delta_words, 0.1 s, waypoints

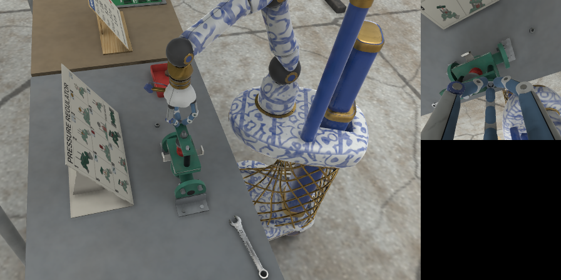R -38 840 800, 0 100 0, 60 0 80, 13, tips 0 -15 146, 12 7 146, -13 6 146. Base. Camera 1063, 5 76 65, 100 -7 0

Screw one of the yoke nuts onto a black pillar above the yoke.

R right 0 tipaway 0 close 12t500500499i499499500m501499499 B500500500
